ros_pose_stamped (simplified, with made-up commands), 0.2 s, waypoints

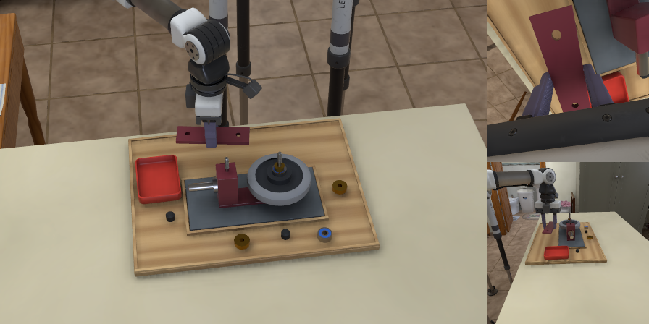R 663 -35 107, 0 0 -100, 98 18 0, 41. Base. Camera 1763 281 1227, -67 -15 -73, -21 98 -1
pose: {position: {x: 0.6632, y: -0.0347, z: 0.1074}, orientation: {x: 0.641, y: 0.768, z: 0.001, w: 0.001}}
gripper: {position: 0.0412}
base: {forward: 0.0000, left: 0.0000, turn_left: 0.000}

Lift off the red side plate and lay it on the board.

pose: {position: {x: 0.6376, y: -0.0652, z: 0.0664}, orientation: {x: 0.664, y: 0.748, z: 0.001, w: 0.001}}
gripper: {position: 0.0316}
base: {forward: 0.0001, left: 0.0000, turn_left: 0.000}
